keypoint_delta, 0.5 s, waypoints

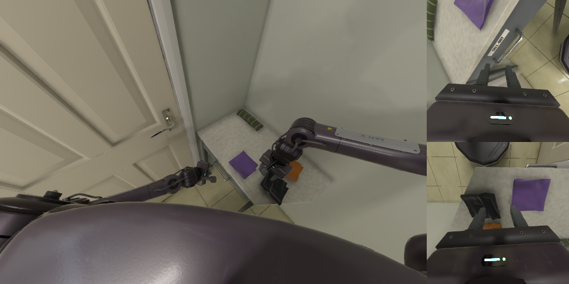R 242 616 229, -3 100 -2, -66 0 75, 55. L -18 742 296, 42 77 49, -21 60 -77, 34. Base. Head 9 57. Camera 1557, 0 84 54, 100 0 0

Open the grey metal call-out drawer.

R564484462510501501500501507 L499532513526483508557476466 B500500500
